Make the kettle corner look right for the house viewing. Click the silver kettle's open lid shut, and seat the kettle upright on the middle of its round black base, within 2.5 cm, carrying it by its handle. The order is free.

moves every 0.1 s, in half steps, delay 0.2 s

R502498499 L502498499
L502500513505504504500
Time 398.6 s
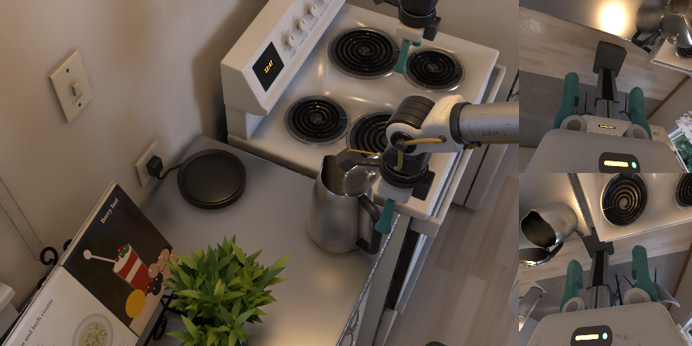C554 R573732494500600500546500589072e629642454 L552720396500600500546500589072e611631358

L500500536515512507500
L498500557522518511500
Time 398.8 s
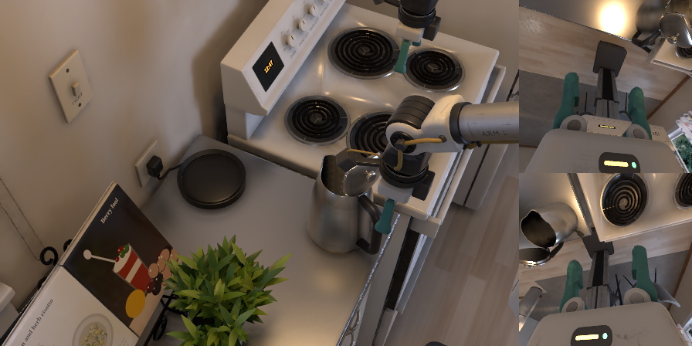C554 R572732494500600500546500589072e629642454 L552720396499600501547500588072e611631358

L499500569526522514500
L498500572529524514500
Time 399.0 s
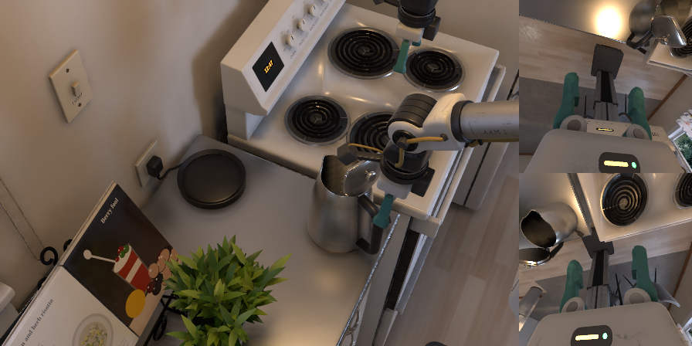C554 R572732494500600500546500589072e629642454 L551721402496600508552495585072e611631358

L500500570530526516500
L498498567531526517500
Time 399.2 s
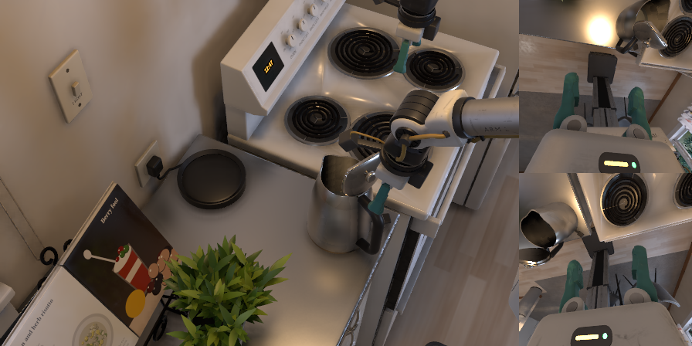C554 R573732494500600500546500589072e629642454 L551721409493598517559490580072e610631359

R502498496 L499496566531524517487
L497492577530522518500
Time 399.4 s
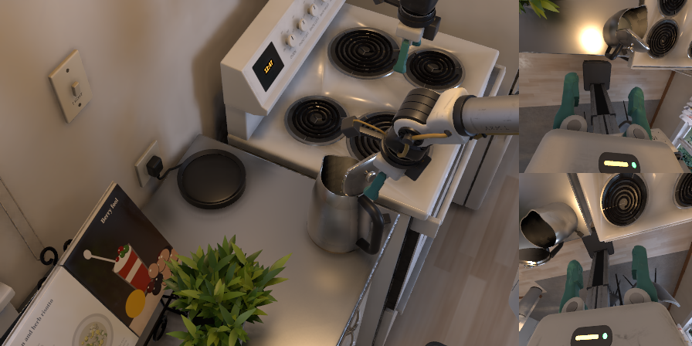C554 R573732494500600500546500589072e629642454 L551721416489596528566486573072e610631359

L495490595530518523486
L494486604530514526500
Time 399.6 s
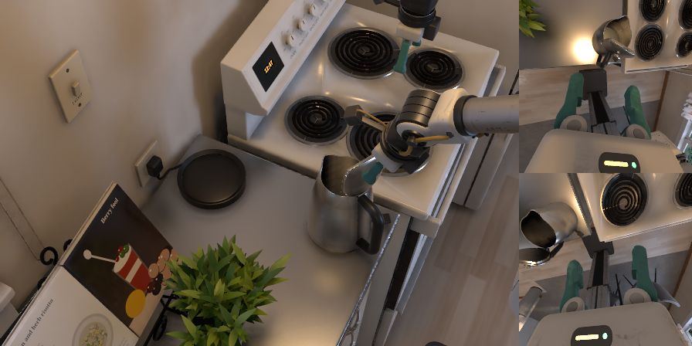C554 R573732494500600500546500589072e629642454 L550720423486592538572483567059e609631360

L495480595529512528489
L494474584530512530500
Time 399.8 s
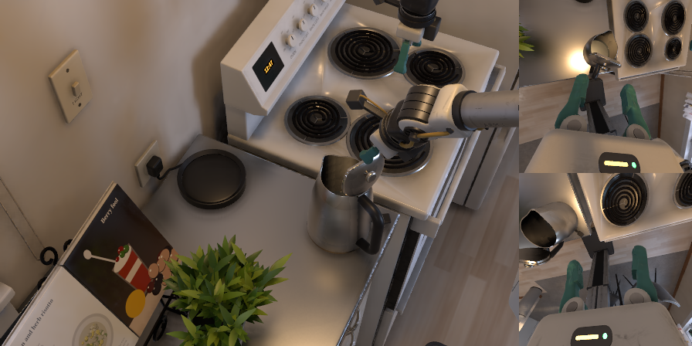C554 R573732494500600500546500589072e629642454 L549720433481586547577483561046e607632363

L494470572529510531500
L491468557523504530500
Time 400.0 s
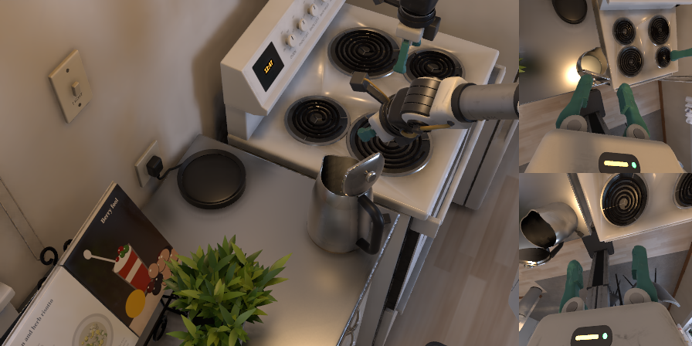C554 R572732494500600500546500589072e629642454 L549718442475579556581486557036e605633364

L490468546518498529500
L490472538514496527496e462508487
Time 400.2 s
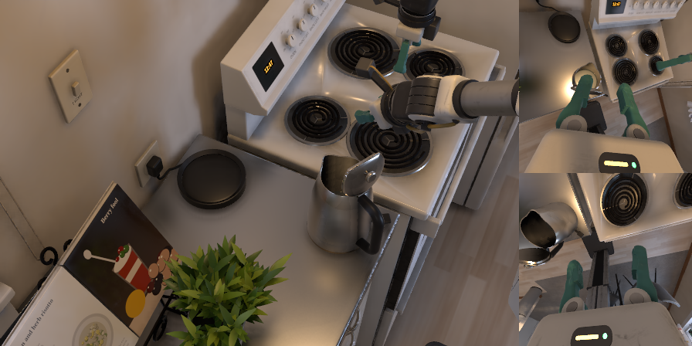C554 R573732494500600500546500589072e629642453 L548715448469572562584489554036e604633365

L488466532510492529500e455510480
L486456529511488531479e463508484
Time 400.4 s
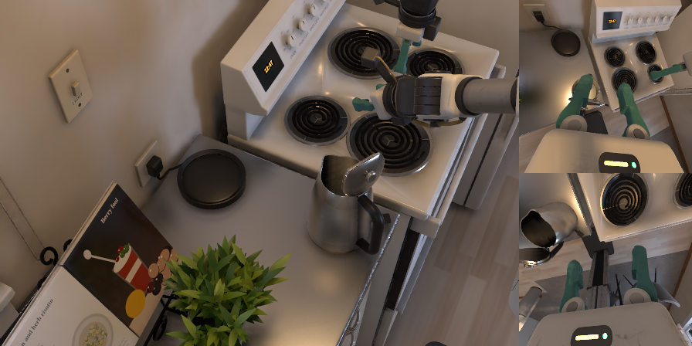C554 R573732494500600500546500589072e629642453 L547713452462566564584495555032e601633364

L487454516504484531500e493502500
L489454502494480531482e518496512
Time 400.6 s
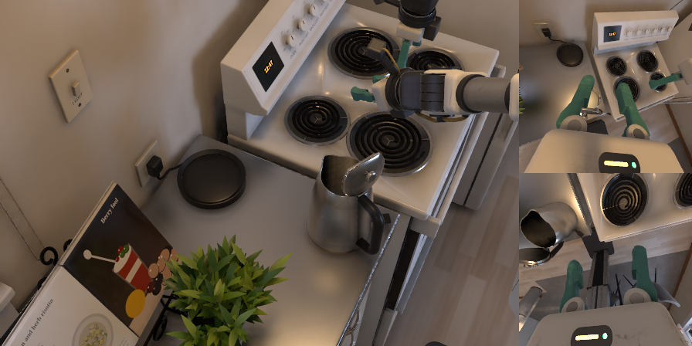C554 R572732494500600500546500589072e629642454 L545709455453560565581502558018e598634362

L494458485484476526500
L501466470476476519500
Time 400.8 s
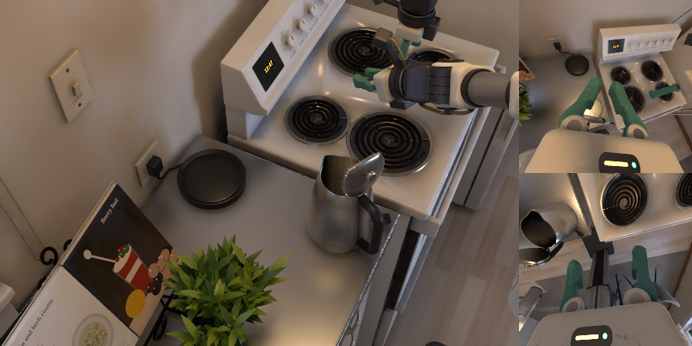C554 R572732494500600500546500589072e629642454 L543705456443555561577510563000e599634363

L508472456471478510500
L516476445466482504500
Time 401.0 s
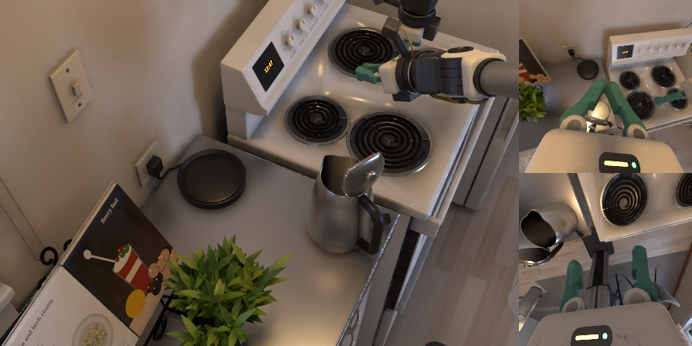C554 R573732494500600500546500589072e629641453 L543701453434555552570521568000e603633364

L526476436463484499500
L536474429462486494500
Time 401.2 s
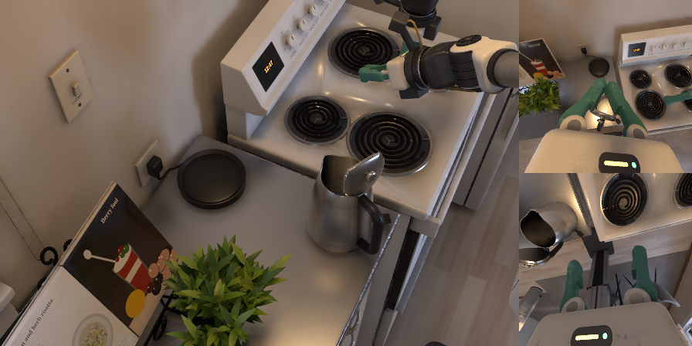C554 R573732494500600500546500589072e629642454 L544699449430559541566529569000e608632363

L540476434462492490500
L538480442461498486500
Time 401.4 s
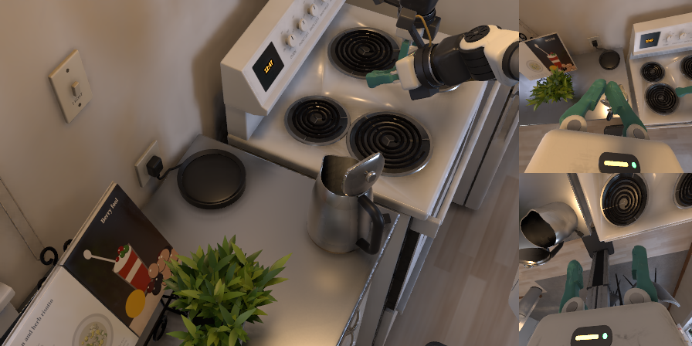C554 R572732494500600500546500589072e629642454 L547697442429564530563537568000e614631361

L534482447462502483500
L534482447461504483500
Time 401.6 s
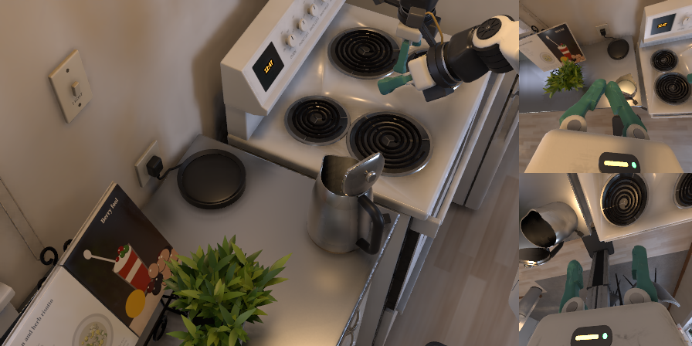C554 R573732494500600500546500589072e629642454 L551695436432570521564543564000e620631360

L532484451465504485500
L530484455471502486500e511500488
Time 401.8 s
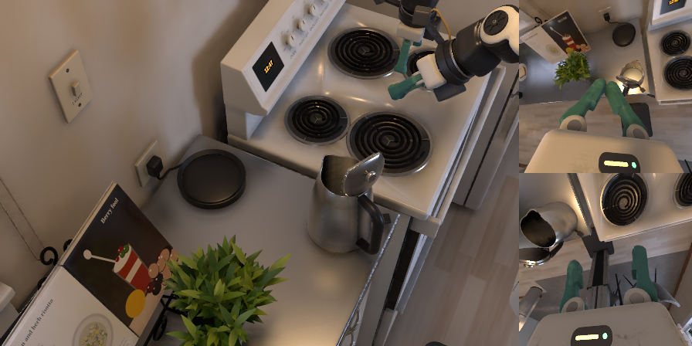C554 R573732494500600500546500589072e629642454 L555693432437576512567547557000e623631358

L522488468482500491500e500500490
hold
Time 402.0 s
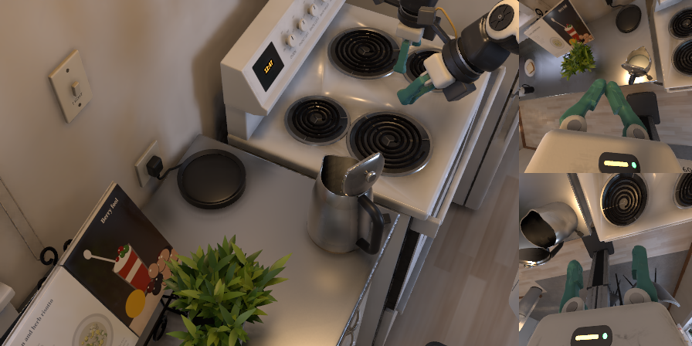C554 R573732494500600500546500589072e629642454 L558692428440580505570549551000e625631357

L503498493497500499500
hold
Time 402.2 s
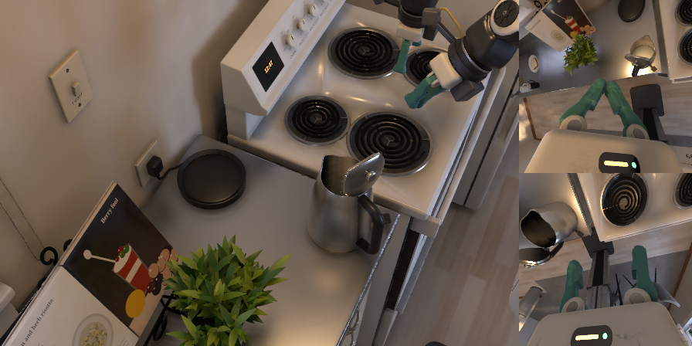C554 R573732494500600500546500589072e629642454 L559691426442581502571550550000e625631356

hold
L501498497
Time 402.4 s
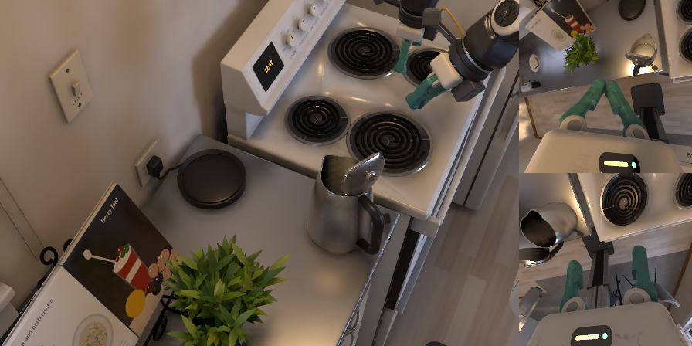C554 R573732494500600500546500589072e629642454 L559691426442581502571550549000e624631357

hold
L501496494
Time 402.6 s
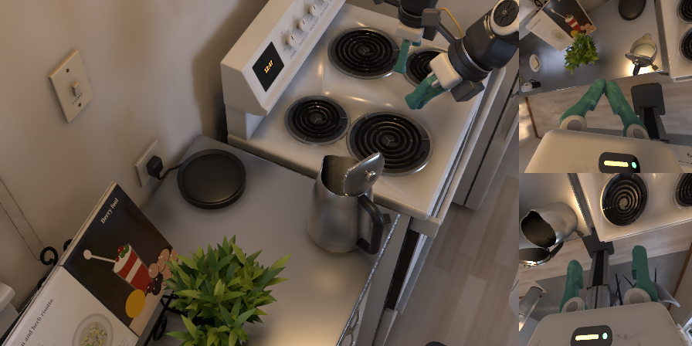C554 R573732494500600500546500589072e629642454 L559691426442581502571550549000e624631357

L500496493
L501496494
L502498496
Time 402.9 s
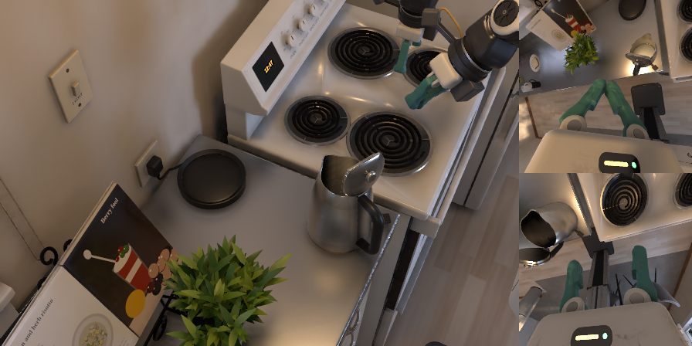C554 R573732494500600500546500589072e629642454 L559691425442581502571550549000e625631356

hold
hold
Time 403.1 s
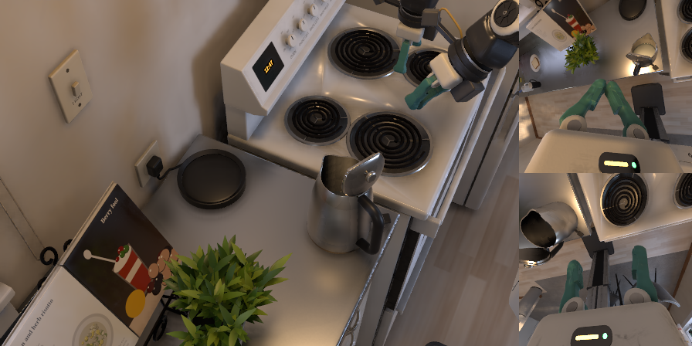C554 R573732494500600500546500589072e629642454 L559691425442581502571550549000e625631356

hold
R502504499e500506500 L502504496e498506501
R502514499e500516500 L502514496e498516501
R501524497e500528500 L501524497e498526501
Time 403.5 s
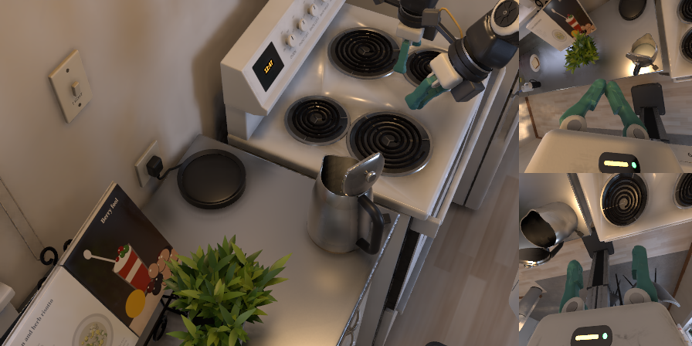C554 R573732494500600500546500589072e629642454 L559691425442581502571550549000e625631356

R501534497e500536500 L502534499e499536503
R502542496e500544500 L502544499e498542501
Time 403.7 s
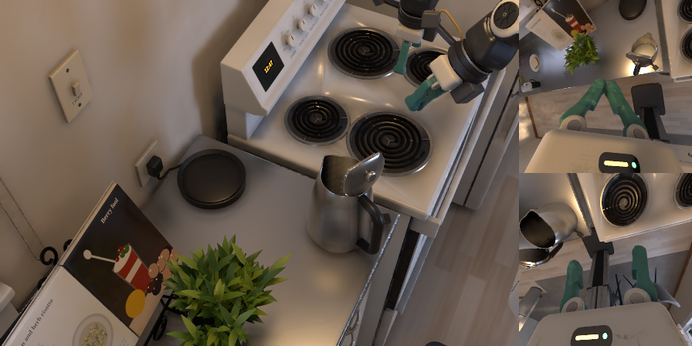C554 R573734494500600500546500589072e628644454 L559693425442581502571550549000e625633356

R503550498e498548501 L502552496e497546502
R503556498e497550502 L502556496e497546502
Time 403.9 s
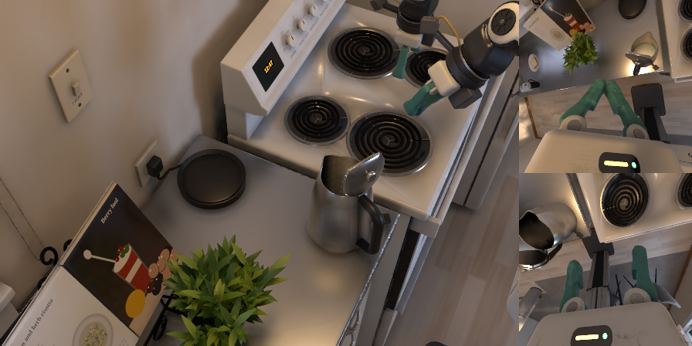C554 R572738494500600500546500589072e628649454 L559697425442581502571550549000e625637356

R501552497e497548502 L502550496e497546502
R501544497e498546501 L501544497e498546501
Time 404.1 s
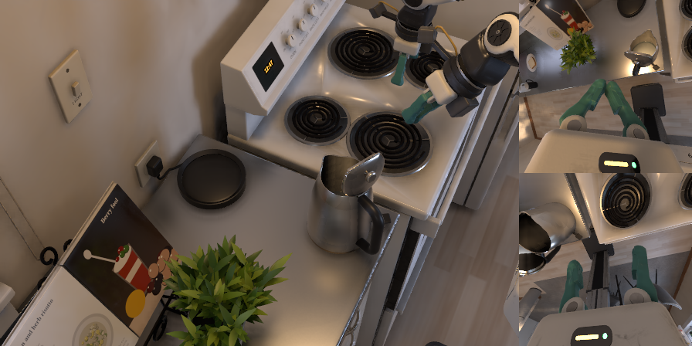C554 R573743494500600500546500589072e628653454 L559702425442581502571550549000e625642356

R501540497e500546500 L501542497e498546501
R503544498e500546500 L502544496e498546501
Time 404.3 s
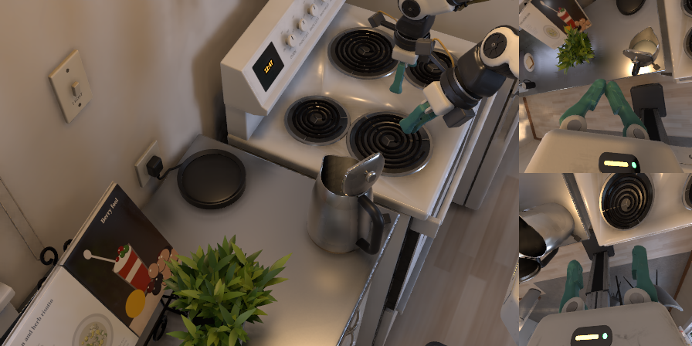C554 R573748494500600500546500589072e628658454 L559707425442581502571550549000e624646356

R503542498e500546500 L503544498e498546501
R502544499e500546500 L503544498e498546501
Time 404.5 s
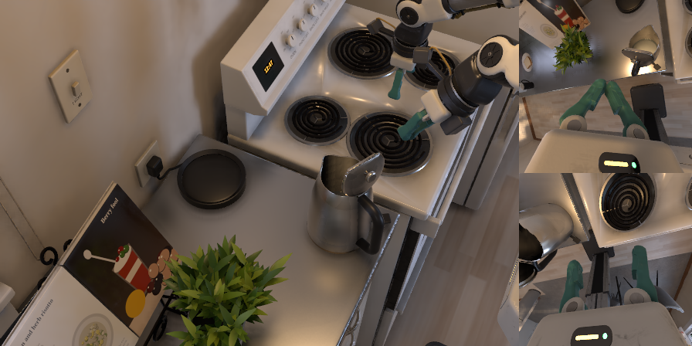C554 R573753494500600500546500589072e628662454 L559712425442581502571550549000e624651356

R501542497e500546500 L502542499e498546501
R501544497e498548501 L501544497e498546501
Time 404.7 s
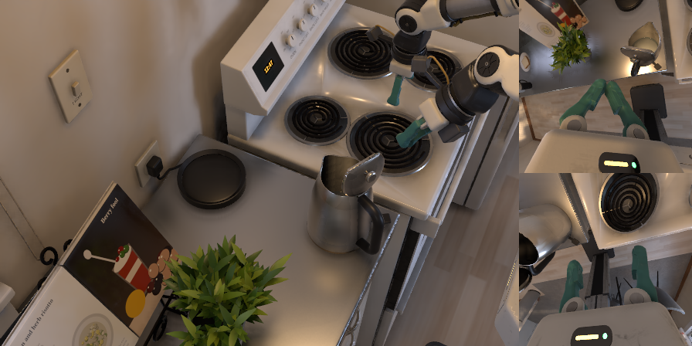C554 R573757494500600500546500589072e628667454 L559716425442581502571550549000e624655357

R501542497e500546500 L501544497e500546500
R501544497e500546500 L502544496e498546501
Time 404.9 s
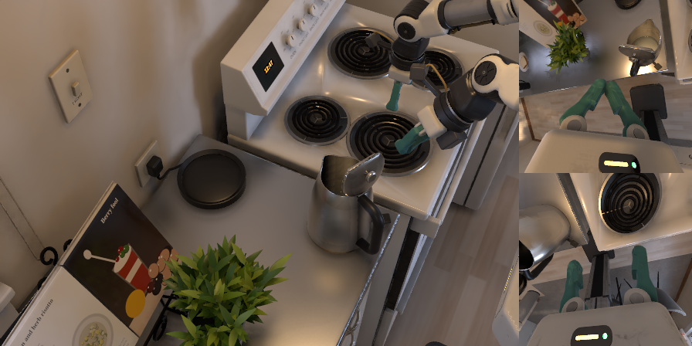C554 R573762494500600500546500589072e628671454 L559721425442581502571550549000e624660357

R502544499e500546500 L502544496e500546500
R503544498e500546500 L501544497e498546501
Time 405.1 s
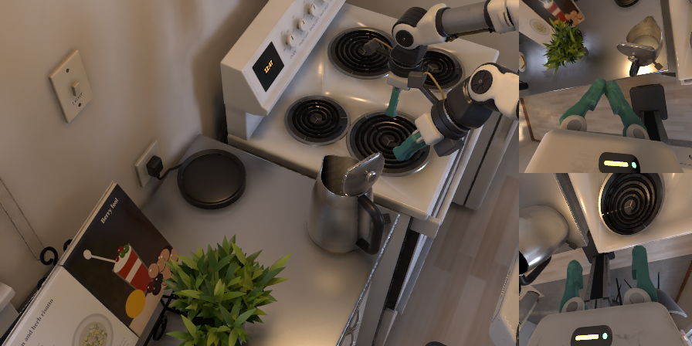C554 R573766494500600500546500589072e628676454 L559725425442581502571550549000e624664356

R502540499e500544500 L502542499e499546503
R501542497e500546500 L502542499e498546501
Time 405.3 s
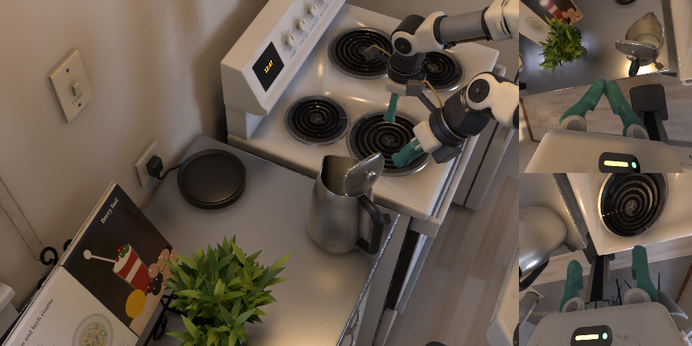C554 R573771494500600500546500589072e628680454 L559730425442581502571550549000e624669356

R501542497e500546500 L502542496e500546500
R502546496e500546500 L502546496e498546501
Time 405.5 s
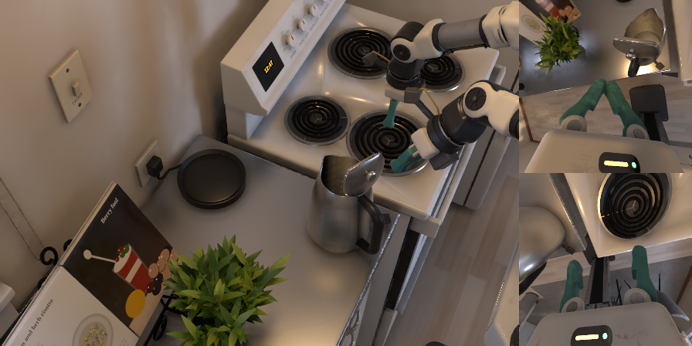C554 R573775494500600500546500589072e628685454 L559734425442581502571550549000e624673357

R503544498e500546500 L502546496e498546501
R502544499e500546500 L502544499e498546501
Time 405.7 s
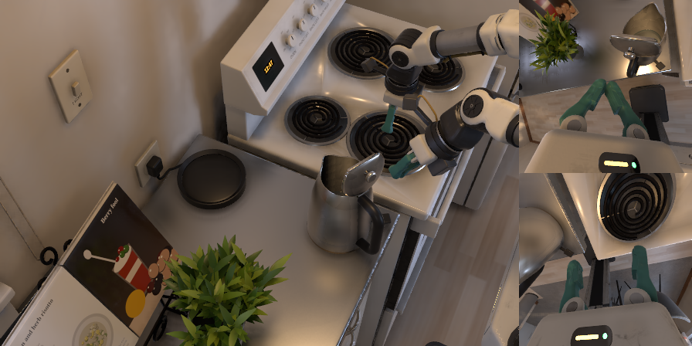C554 R573779494500600500546500589072e628689454 L559738425442581502571550549000e625678356

R502542499e500546500 L502542499e498546501
R501542497e500546500 L502542499e498546501
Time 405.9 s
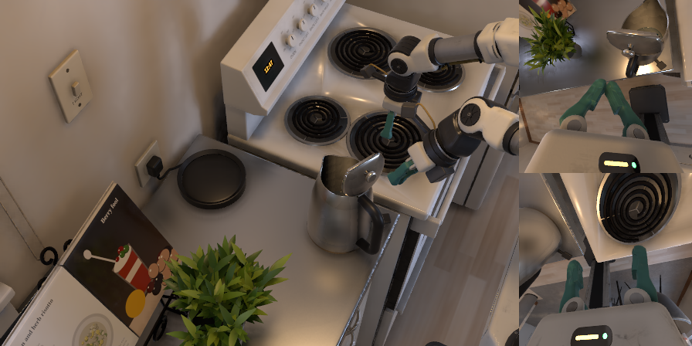C554 R573784494500600500546500589072e628694454 L559743425442581502571550549000e624683356

R501542497e500546500 L501542497e500546500
R501536497e502544499 L501536497e503546501
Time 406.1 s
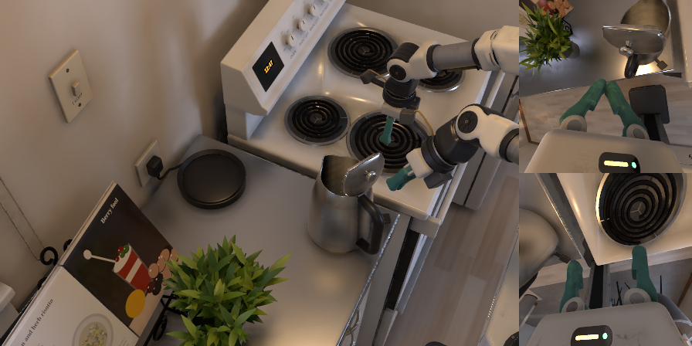C554 R573788494500600500546500589072e628698454 L559747425442581502571550549000e624687357

R502524499e503536498 L502524496e503538498
R502512499e503522498 L503514498e502524499
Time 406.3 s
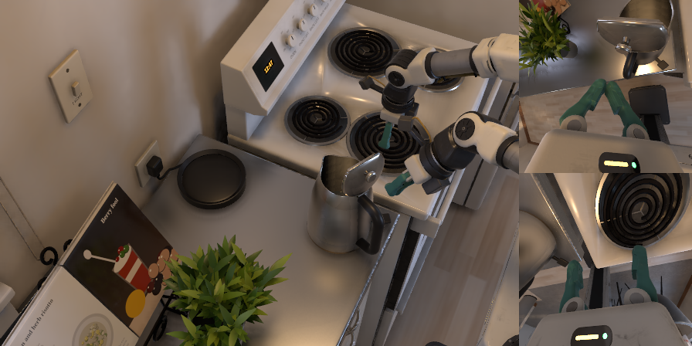C554 R573793494500600500546500589072e628703454 L559752425442581502571550549000e625692357

hold
hold
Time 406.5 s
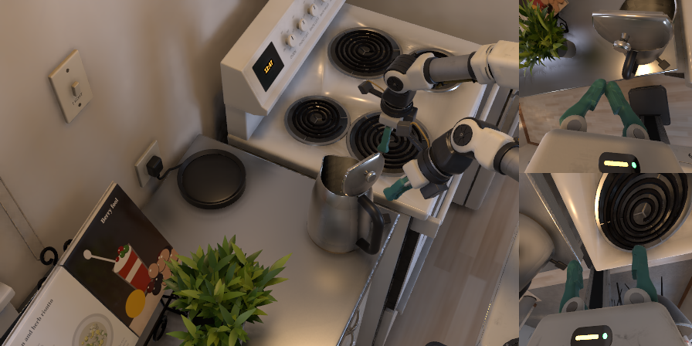C554 R573795494500600500546500589072e629705454 L559754425442581502571550549000e625694356

hold
R501502497
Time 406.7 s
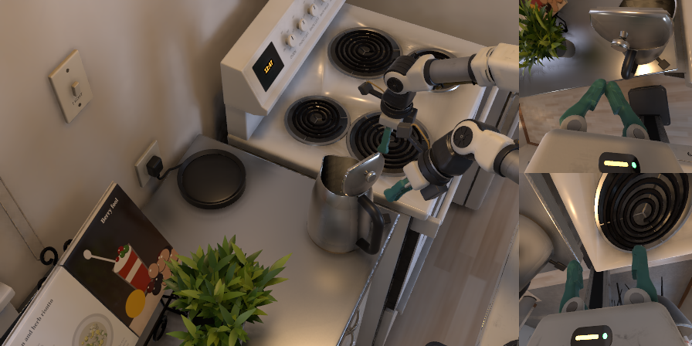C554 R573795494500600500546500589072e629705454 L559754425442581502571550549000e625695356

hold
L501500497
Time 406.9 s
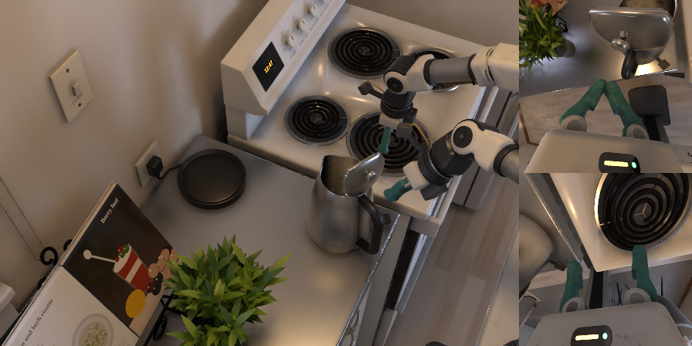C554 R573795494500600500546500589072e629705454 L559754425442581502571550549000e625695356

L490504514
L475510534498500501500
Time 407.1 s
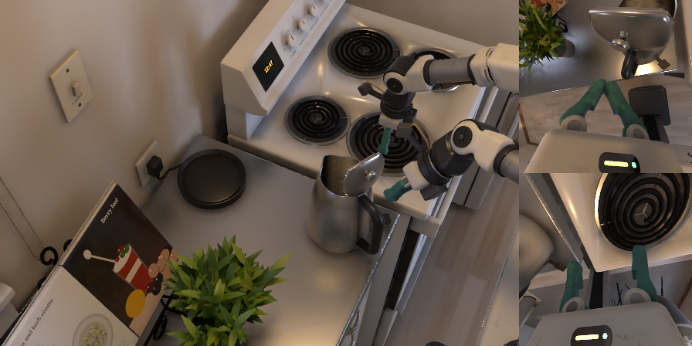C554 R573796494500600500546500589072e629706454 L559754425442581502571550549000e625695356

L462510550498500504500
L458506555497500507500
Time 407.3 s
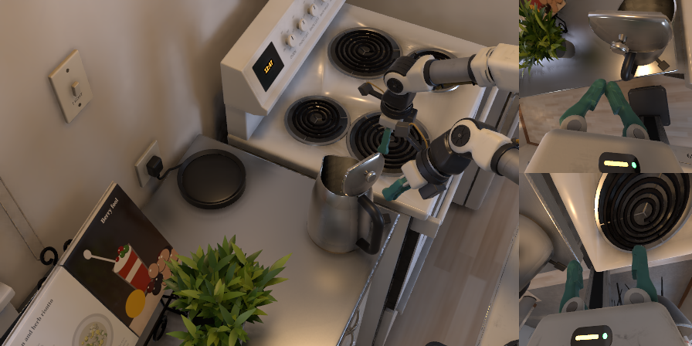C554 R573795494500600500546500589072e629706454 L557755428442581501571550549000e620694359

L459500557494500509500
L464496557493500512500
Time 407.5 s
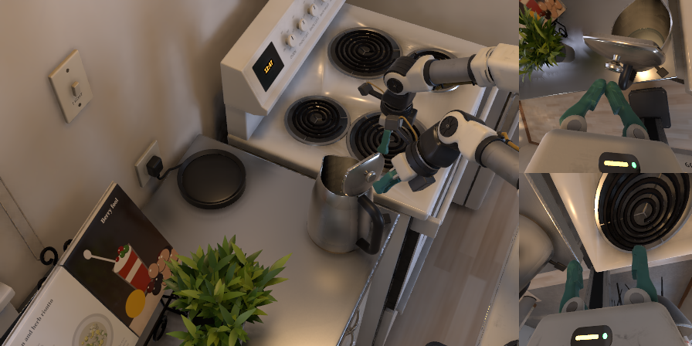C554 R572796494500600500546500589072e628706454 L552756434440580500570552548000e611695362

L464502557493500512500
L462510555493502512500
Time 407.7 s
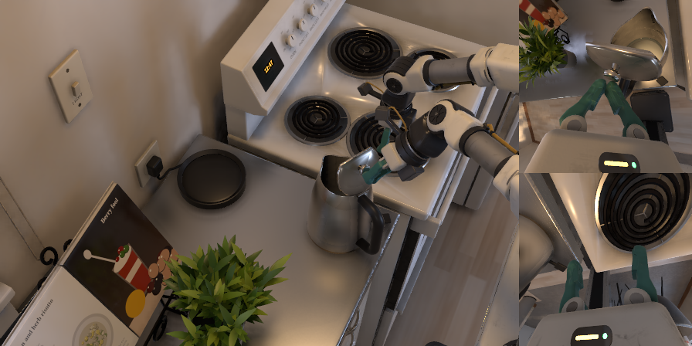C554 R572796494500600500546500589072e629705454 L548756439438578498568556547000e603697367

L465522551493502512500
L468528546495500511500
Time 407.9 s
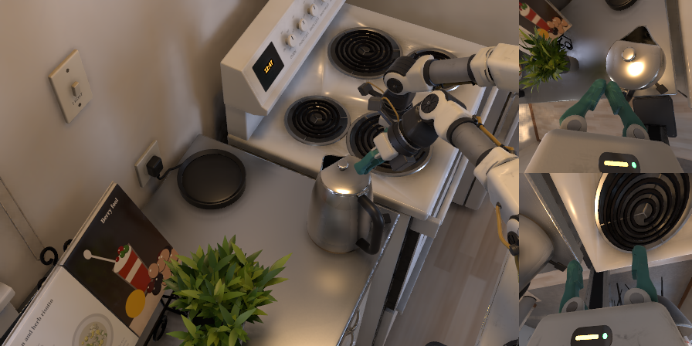C554 R573795494500600500546500589072e629705454 L544757445435576496567559546000e597700372

L475528534497500509500
L481528522
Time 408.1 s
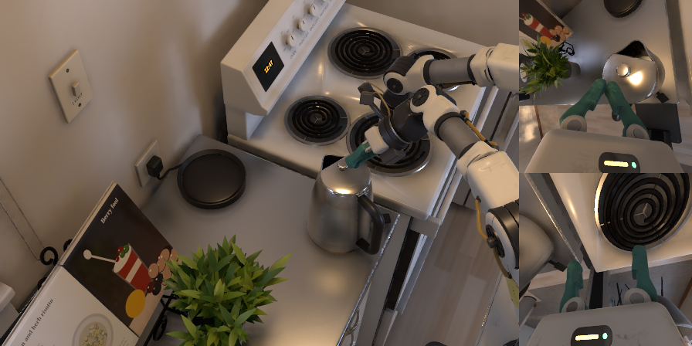C554 R572796494500600500546500589072e629705454 L541760450433574494565562544000e593704377

L491528511
L495526503
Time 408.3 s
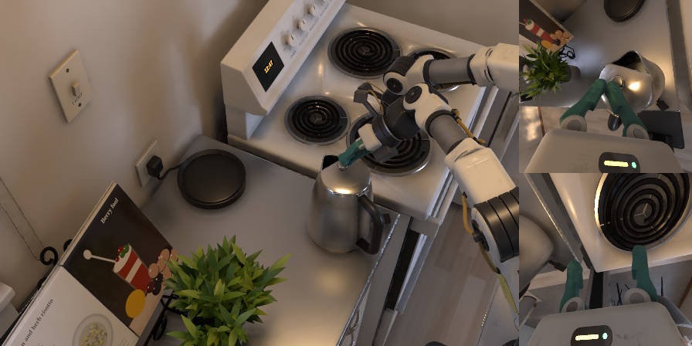C554 R572796494500600500546500589072e629705454 L539763453431573493563564544000e590707380

L497522499
hold
